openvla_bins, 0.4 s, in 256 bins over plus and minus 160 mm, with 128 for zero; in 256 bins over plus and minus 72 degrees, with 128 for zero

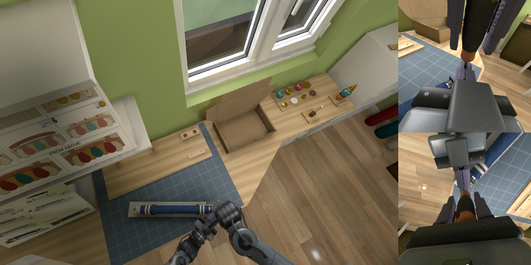R 92 341 754, 0 36 93, -78 -59 23, 44. L 90 364 814, 66 -60 46, 74 63 -24, 5. Base. Head 0 69. Camera 988, 0 -36 -93

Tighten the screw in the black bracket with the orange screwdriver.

128 128 128 128 117 99 119 128 128 128 128 128 128 0 128 128 128 128 128
